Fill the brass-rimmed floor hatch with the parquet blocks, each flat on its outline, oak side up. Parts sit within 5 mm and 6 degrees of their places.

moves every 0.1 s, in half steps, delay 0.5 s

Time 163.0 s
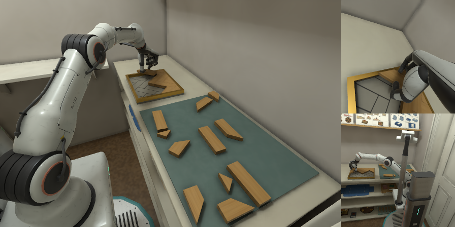C538 R458607512500600500539500592022t525537655i524595657m509564589r486561579l469560572e431535377

R499516497
R501510498
R504506502
R504500502
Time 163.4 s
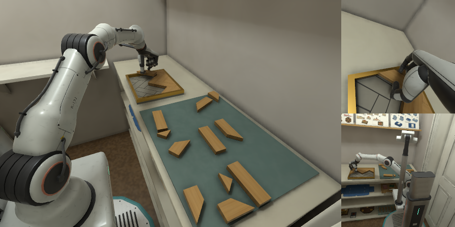C538 R458610512500600500538500593022t525537655i524595657m509564589r486561579l469560572e431535377

R504498500
hold
hold
R501498498501500498500t500512496i502490496
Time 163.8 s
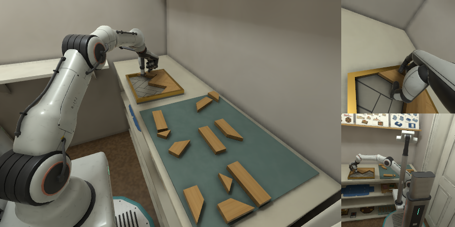C538 R458613512500600500538500593022t525536655i524595657m509564589r486561579l469560572e431536378

Rt500504499i501496499
Rt500499500i500501500
Rt500498500
Rt499498500i499503500
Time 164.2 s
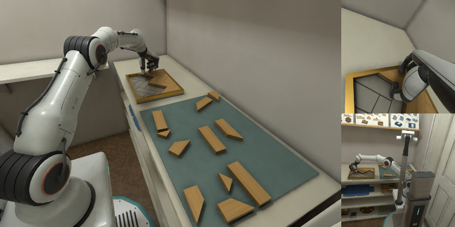C538 R459613512500600500538500593022t525536655i524595657m509564589r486561579l469560572e431537378

Rt499497500i499504500
Ri499504500
Ri500504500
Rt500499500
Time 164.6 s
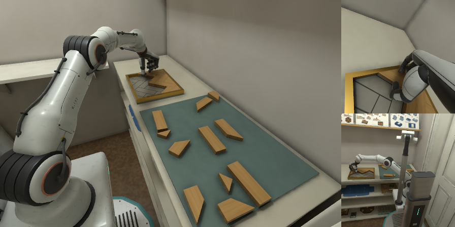C538 R459613512501600501538499593023t525536655i524595657m509564589r486561579l469560572e431537378

hold
hold
R499492497i499501501
R499486497r501500500l499500500
R499478497i499500500m500499504r501499502l500499502
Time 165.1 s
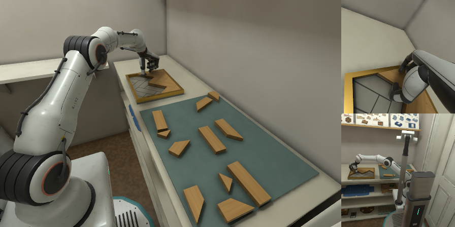C538 R459613512501600501538499593029t525532655i524601657m509564589r486561579l469560572e431537378

R502476494t499501500i500499499m500498509r501495505l501496504
R518476484500502500500m500497511r499499507l501498506
R539480471500506500500m499499510r499499505l502497505
R565488450500510500500i500499500m499500507r499499503l501499507
R586494432500512500500r499501505
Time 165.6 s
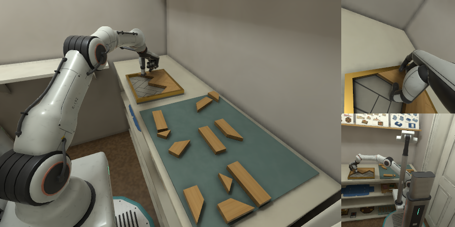C538 R459611512501600500538499593029t525532655i523601657m509564590r487561580l468559572e431536378

R605496412499516502500m500501502r500501505l500501504
R611498399499518502500r500500503l500500502
R608498394500518500500r500499502l501500502
R603498392498518499500r500499502
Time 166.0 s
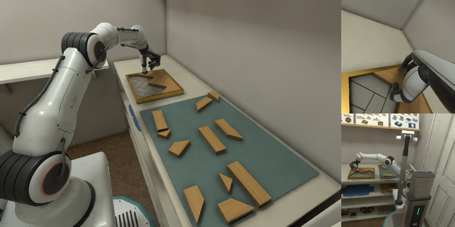C538 R465608508501600501540499591027t524533655i523601657m509561602r486559586l470556579e433531373

R595498391498518499500r500499502
R589498388498518499500
R585496384496518498500
R579498382496518498500
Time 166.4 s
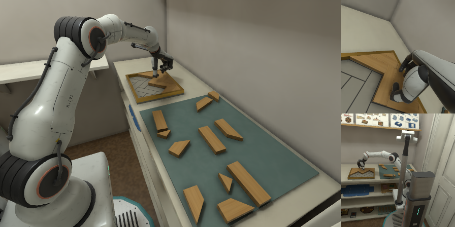C538 R488608489500600501551499586027t524533655i523600657m509562605r486558591l469555584e440519361

R571498380498518499500
R565498380497518501500
R558498379496518500500
R553498377496518498500
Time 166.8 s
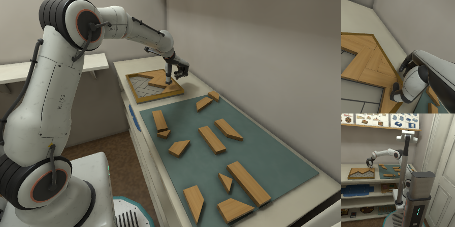C538 R511607462500600502564499577027t524533655i523600657m509562605r486557594l470555585e443510347

R546498376498518499500
R540498376497518501500
R536498376496518500500
R529498377496518498500
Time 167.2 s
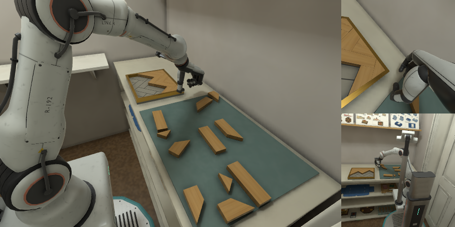C538 R524607440500600502572499569027t524533655i523600657m509562605r486557594l470555585e443504335

R521498381496518498500
R515498378496518500500
R510498380497518501500
R506498385497518501500
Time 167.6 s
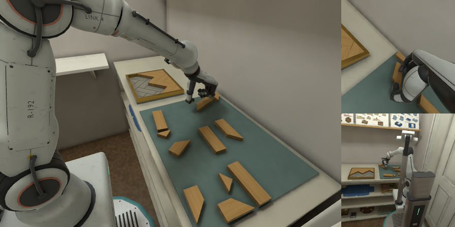C538 R535607410500600501582499557027t524533655i523600657m509562605r486557594l470555585e440499323

R500498393496516500500
R497498410496514500500
R496502433497510501500
R497506455497506501500
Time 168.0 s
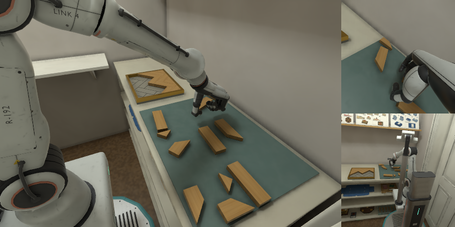C538 R538607384500600501589499545027t524533655i523600657m509562605r486557594l470555585e433496313

R499510478
R501508494
R500506500498500499500
R500504500
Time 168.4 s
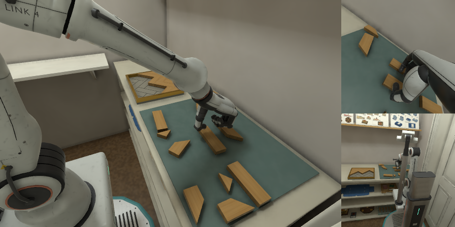C538 R538608364500600501593500536027t524533655i523600657m509562605r486557594l470555585e426494307

R498502499
hold
hold
hold
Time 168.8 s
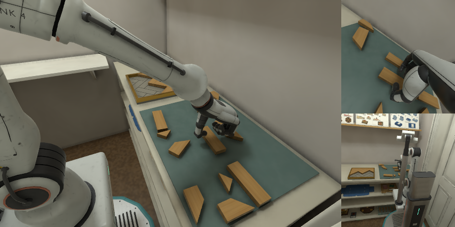C538 R538609361500600500594500535027t524533655i523600657m509562605r486557594l470555585e426494307

hold
hold
R500500500
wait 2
R498498499
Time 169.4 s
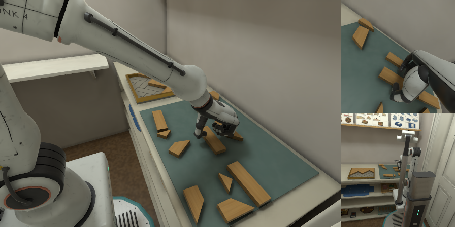C538 R538610361500600500594500534027t524533655i523600657m509562605r486557594l470555585e426494307

hold
R498502499
R498508499
R497512501
R497516501
R497516501
R500512500
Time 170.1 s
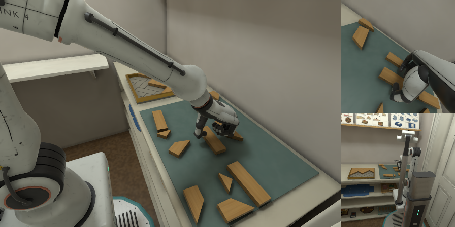C538 R538611362500600500594500534027t524533655i523600657m509562605r486557594l470555585e427494308

R501508498
R499504497
hold
hold
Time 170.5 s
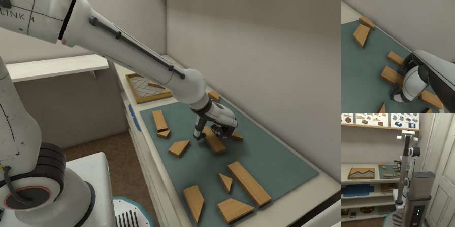C538 R537614362500600500594500534027t524533655i523600657m509562605r486557594l470555585e428495308

Rt500505500i500497500
Rt501507500i501495500
Ri501495500
Rt500499500i501495500
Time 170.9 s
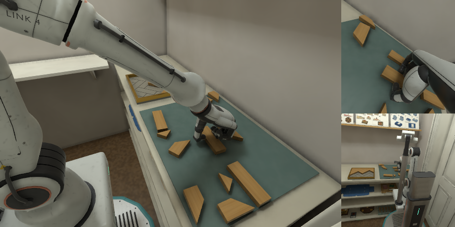C538 R537615362500600500594500534027t524533655i523600657m509562605r486557594l470555585e429495309

Rt500502498i501496498m500500499r500500499l500500499
Rm500500497r500500497l500500497
Rt500506498i500497498m500500496r500501496
R498494499i500496499m500500496r500501496l500501497
R498486499t500506498i500495499m500500496r500501497l501501497
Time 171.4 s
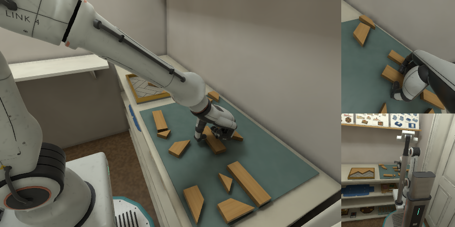C538 R537615362500600500594500534021t524537656i524596657m509562605r486557594l470555585e429495309

R500476500t501507498i501494498m500500497r500501497l501501497
R501470498
R501472498t501508498i501493498m500500497r500500498l500501498
R498476499i501492497r500500498l500501498
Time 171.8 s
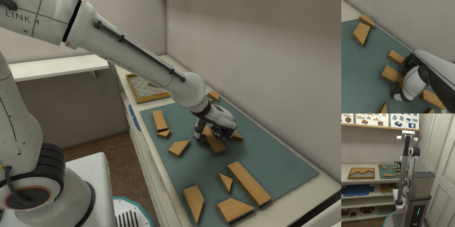C538 R537615362500600500594500534021t524536655i524595656m509562602r486558590l470556582e429495309

R498484499t501509497i501491497m500500497r499501498
R498490499
Rt501510496i502490496m500501498r500501498l500500498
hold
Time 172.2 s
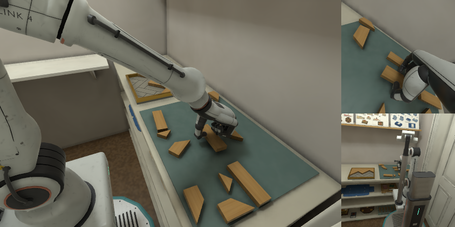C538 R537610362500600500594500534021t524537655i524596657m509562598r486559587l470557579e426494307

R501498498t501512496i502489495m500501498r500501498
hold
R499496502t501513496i502487495m500500498r499501498l501501498
R496490514500496500500
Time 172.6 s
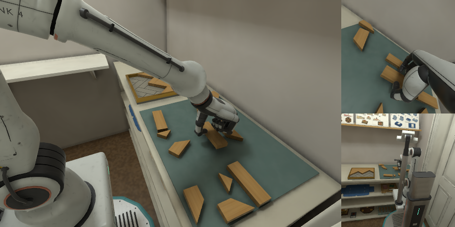C538 R537607362500600500594500534021t524537655i524596657m509562595r486559585l469558577e425494307

R495482533500492500500t501514495i502486495m500500498r500501498
R491476557500488500500
R488478580500484500500t501515494i502486494m500501498r500501498l500501499
R481486596501480503500
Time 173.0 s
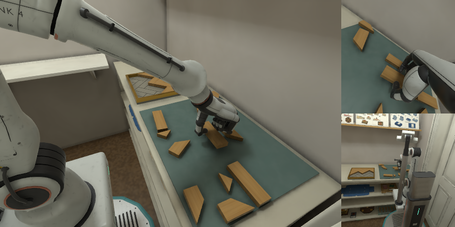C538 R537607362500600500594500534021t524537655i524596657m509563593r486560583l469558575e425494307

R474494606501478503500
R465498613502476501500
R458498613504476500500
R453498615506476502500
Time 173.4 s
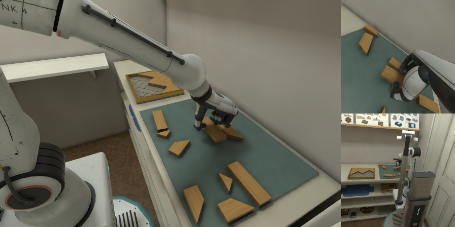C538 R536603374500600500591500543021t524537655i524595657m509564590r486561581l469559573e427494309

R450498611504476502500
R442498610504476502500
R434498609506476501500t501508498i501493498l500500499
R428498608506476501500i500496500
